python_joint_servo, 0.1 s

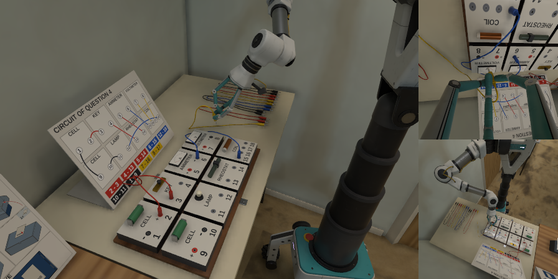R joints 82 46 -124 129 24 -68 58, 524 -126 164, 52 2 -85, 57 74 37, 16, tips 0 2 197, 16 12 198, 18 -10 178. Torso joints 516. Base. Camera 444 753 711, 9 -79 -60, -99 -12 0
arm.servo_j([1.436, 0.804, -2.167, 2.255, 0.417, -1.192, 1.020])
arm.gripper.move(0.016)
arm.move_thumb(0.000, 0.002, 0.197)
arm.move_index(0.016, 0.012, 0.198)
arm.move_middle(0.018, -0.010, 0.178)
torso.move(0.516)
base.move(0.000, 0.000, 0.000)

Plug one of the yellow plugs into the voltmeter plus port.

arm.servo_j([1.279, 0.710, -2.190, 2.113, 0.058, -1.227, 1.106])
arm.gripper.move(0.001)
arm.move_thumb(0.000, 0.010, 0.194)
arm.move_index(0.000, 0.002, 0.192)
torso.move(0.517)
